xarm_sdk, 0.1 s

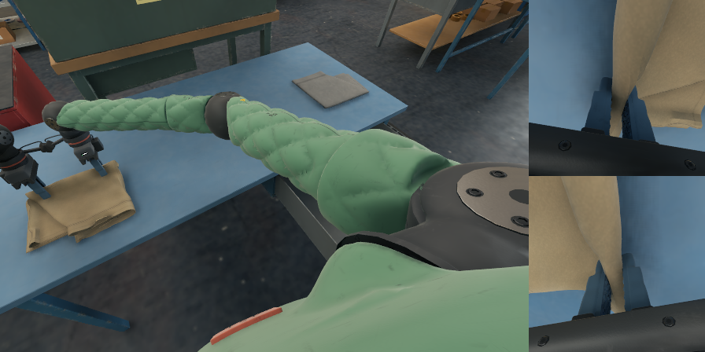R 876 140 846, -22 -1 -98, 98 -1 -22, 13. L 878 313 846, -22 0 -98, -98 1 22, 12. Base. Head -33 52. Camera 133 -36 1513, 51 -34 -79, -54 -84 1
right.set_servo_cartesian([875.8, 139.6, 846.5, -167.6, 0.4, 89.5])
right.set_gripper_position(100)
left.set_servo_cartesian([877.7, 312.8, 845.8, 167.5, 0.1, -90.8])
left.set_gripper_position(91)
base.move(0.0, 0.0, 0.0)
head.move(-32.9, 52.0)

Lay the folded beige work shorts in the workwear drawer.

right.set_servo_cartesian([866.3, 139.0, 877.9, -168.2, 0.4, 89.0])
right.set_gripper_position(24)
left.set_servo_cartesian([866.4, 313.3, 878.0, 168.2, 0.2, -90.8])
left.set_gripper_position(14)
